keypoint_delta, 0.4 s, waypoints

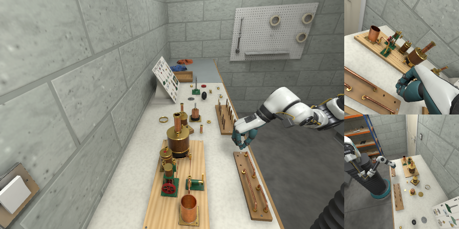R 253 471 505, -1 100 0, -99 -1 11, 0, tips 15 41 124, 23 51 125, 6 51 125, -10 40 64, -22 39 58. Base. Camera 592, -3 52 85, 100 6 0

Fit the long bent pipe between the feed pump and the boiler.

R540540475521499499480499503t500488500i501514500m500514500r500500502l501500502 B500500500
